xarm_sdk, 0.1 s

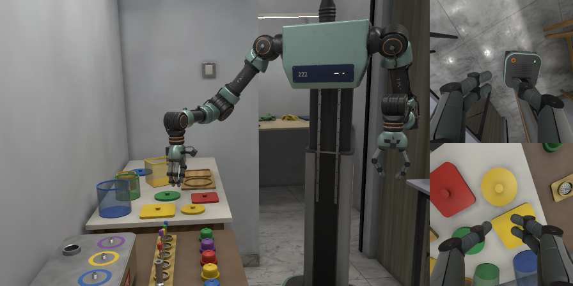R 435 -477 916, 0 0 -100, 99 11 0, 30, tips 0 -24 145, 12 23 146, -12 23 147. L 262 257 972, 0 0 -100, 0 -100 0, 31, tips 0 24 146, 12 -23 147, -12 -23 147. Base. Camera 1602 264 1323, -88 -44 -19, -44 90 -3
right.set_servo_cartesian([434.9, -476.6, 916.4, -180.0, 0.0, 96.4])
right.set_gripper_position(202)
right.move_thumb(0.0, -24.1, 145.2)
right.move_index(11.5, 22.8, 146.1)
right.move_middle(-11.5, 23.2, 146.7)
left.set_servo_cartesian([261.8, 256.6, 972.0, -179.9, 0.1, 0.0])
left.set_gripper_position(206)
left.move_thumb(0.0, 24.5, 145.7)
left.move_index(11.5, -23.2, 146.6)
left.move_middle(-11.5, -23.2, 146.6)
base.move(0.0, 0.0, 0.0)

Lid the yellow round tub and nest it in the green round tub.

right.set_servo_cartesian([427.5, -441.9, 886.3, -180.0, 0.1, 96.4])
right.set_gripper_position(201)
right.move_thumb(0.0, -24.5, 145.8)
right.move_index(11.5, 22.1, 146.3)
right.move_middle(-11.5, 23.5, 146.7)
left.set_servo_cartesian([261.8, 256.5, 972.0, -180.0, 0.1, 0.0])
left.set_gripper_position(207)
left.move_thumb(0.0, 25.2, 146.2)
left.move_index(11.5, -23.2, 147.0)
left.move_middle(-11.5, -23.2, 147.0)
base.move(-0.1, 0.1, 0.0)
